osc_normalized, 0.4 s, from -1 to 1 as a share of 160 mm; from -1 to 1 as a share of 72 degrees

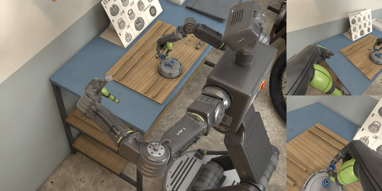R 471 -202 113, -5 30 -95, 98 19 1, 7, tips 15 31 124, 16 59 126, 6 45 63, -10 43 56, -22 41 51. L 424 306 358, -21 -61 -77, -94 33 -1, 96, tips 15 12 123, 21 -106 124, 4 -106 125, -13 -107 122, -28 -104 102. Base. Camera -167 980 1434, 34 -53 -78, -84 -55 1

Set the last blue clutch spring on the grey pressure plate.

[-0.257, -0.091, -0.030, -0.008, 0.002, 0.221, 1.00, 0.000, 0.000, 0.000, 0.000, 0.000, 0.000, 0.000, 0.000, 0.000, 0.000, 0.000, 0.000, 0.000, 0.000, 0.000, -0.001, -0.002, 0.000, 0.000, 0.000, 0.000, -1.00, 0.000, 0.000, 0.000, 0.000, 0.000, 0.000, 0.000, 0.000, 0.000, 0.000, 0.000, 0.000, 0.000, 0.000, 0.000, 0.000, 0.000, 0.000]
